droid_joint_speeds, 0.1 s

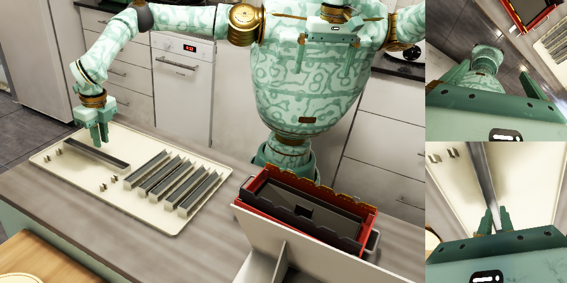R joints 63 96 -69 85 122 -89 -45, 351 -640 68, 0 0 -100, -86 51 0, 18. L joints 134 3 -89 98 -90 106 -119, 344 -59 307, 0 0 -100, 0 -100 0, 110. Torso joints 278. Base. Camera 1143 -341 617, -83 2 -56, -1 100 4

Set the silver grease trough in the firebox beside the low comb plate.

[-0.05, -0.04, -0.07, -0.15, -0.01, 0.14, -0.18, 0.84, 0.00, 0.00, 0.00, 0.00, 0.00, 0.00, 0.00, 0.00, 0.000, 0.000, 0.000, 0.00]
